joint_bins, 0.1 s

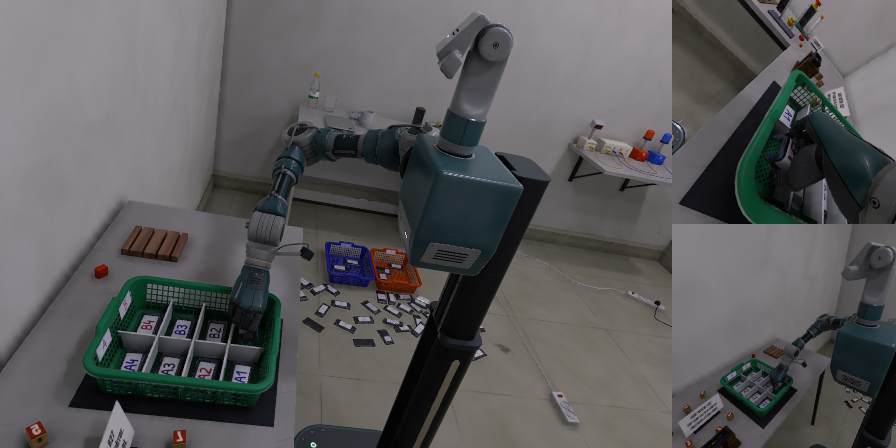R joints 69 38 -104 114 64 -34 -11, 386 50 47, 10 3 -99, -1 100 3, 27, tips 15 19 125, 15 79 126, 6 43 70, -10 41 64, -21 40 58. Torso joints 765. Base. Camera 371 823 784, -13 -86 -49, -98 4 21

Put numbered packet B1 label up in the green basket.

128 127 124 125 127 132 128 30 128 128 128 128 128 128 128 128 128 128 128 128 128 128 128 128 128 128 128
